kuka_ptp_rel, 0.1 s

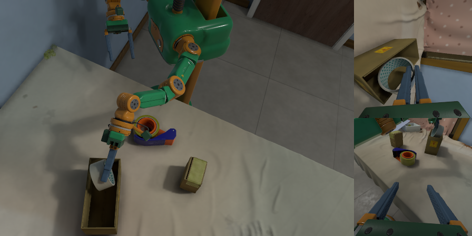R joints 93 36 -70 122 -84 50 9, 317 90 129, 13 84 -53, 99 -15 0, 72. L joints 101 50 -66 42 -147 69 131, 527 542 175, 55 66 -51, 28 43 86, 8. Torso joints 561. Camera 563 816 1014, -33 -39 -86, -90 41 15

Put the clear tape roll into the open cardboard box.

L: PTP_REL {A1 -1.18, A2 -0.44, A3 0.08, A4 -1.32, A5 0.55, A6 -0.74, A7 -0.02}
L: GRIP(0.0)
